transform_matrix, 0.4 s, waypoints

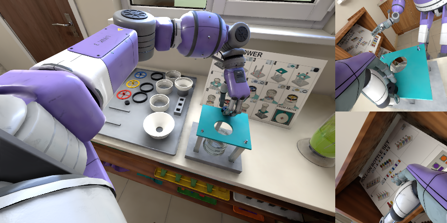R 264 -314 94, 98 21 0, 21 -98 0, 96, tips 15 -12 123, 21 106 124, 4 106 125, -13 107 122. L 519 185 166, 0 1 -100, 48 88 1, 27, tips 14 -24 124, 24 -64 125, 6 -68 126, -10 -43 55. Base. Head 50 46. Camera 148 62 500, 45 53 -72, 76 -65 0
right matrix: 0.001 0.209 0.978 0.264 0.001 -0.978 0.209 -0.314 1.000 0.000 -0.001 0.094; gripper: 0.096; thumb: 0.015 -0.012 0.123; index: 0.021 0.106 0.124; middle: 0.004 0.106 0.125; ring: -0.013 0.107 0.122
left matrix: -0.879 0.477 -0.002 0.519 0.477 0.879 0.007 0.185 0.005 0.005 -1.000 0.166; gripper: 0.027; thumb: 0.014 -0.024 0.124; index: 0.024 -0.064 0.125; middle: 0.006 -0.068 0.126; ring: -0.010 -0.043 0.055
base: 0.000 0.000 0.000
head: 0.869 0.809

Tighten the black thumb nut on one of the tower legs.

right matrix: 0.004 0.216 0.976 0.265 0.009 -0.976 0.216 -0.314 1.000 0.008 -0.006 0.094
left matrix: -0.929 -0.370 -0.002 0.519 -0.370 0.929 -0.004 0.185 0.003 -0.003 -1.000 0.166; gripper: 0.029; thumb: 0.015 -0.024 0.124; index: 0.024 -0.068 0.125; middle: 0.006 -0.070 0.125; ring: -0.010 -0.042 0.058
